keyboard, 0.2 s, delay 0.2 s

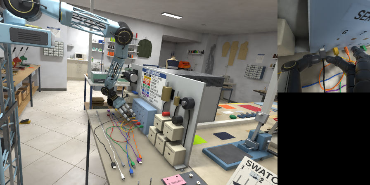R -22 498 1221, 70 71 -2, 20 -23 -95, 12, tips 0 -20 159, 30 95 176, 0 15 161, -30 95 177. Base. Camera 565, 3 24 97, 99 -11 0

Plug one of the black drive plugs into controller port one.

> d3 w2 x12
